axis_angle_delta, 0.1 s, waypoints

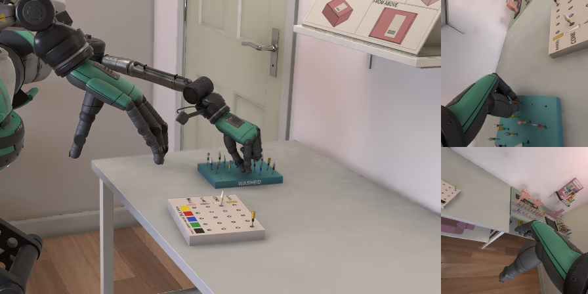R 371 -418 294, 0 0 -100, 100 0 0, 96, tips 15 -12 123, 21 106 124, 4 106 125, -13 107 122, -28 104 102. L 638 260 41, 26 11 -96, -76 63 -13, 0, tips 14 -36 125, 16 -52 126, 6 -44 73, -10 -40 65, -21 -40 59. Camera 438 -1421 614, 8 95 -30, 100 -7 4

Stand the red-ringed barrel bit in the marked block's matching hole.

right position: -0.1 -0.1 0.0
left position: 0.0 0.0 0.0; rotation: 0.22 0.97 -0.04 0.4; thumb: 0.0 -0.4 -0.1; index: 0.0 -0.2 -0.1; middle: 0.0 0.0 0.0; ring: 0.0 0.0 0.0; little: 0.0 0.1 0.0
